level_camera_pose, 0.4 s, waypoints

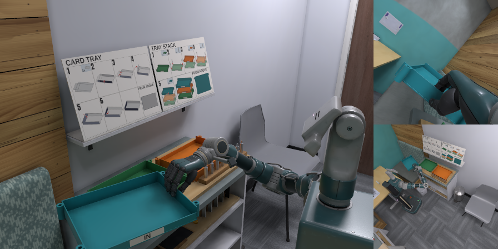R -37 580 890, -46 79 -41, -57 -62 -55, 4, tips 15 33 124, 21 55 125, 5 49 123, -12 48 122, -28 51 109. Base. Camera 1566, 0 36 93, 100 0 0
R491645473454579459443438445004t500500500i500500500m500500500r500500500l500500500 B500500500

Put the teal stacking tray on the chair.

R491645473453577458445437446000t500523491i499486495m500499500l502498499 B500459477
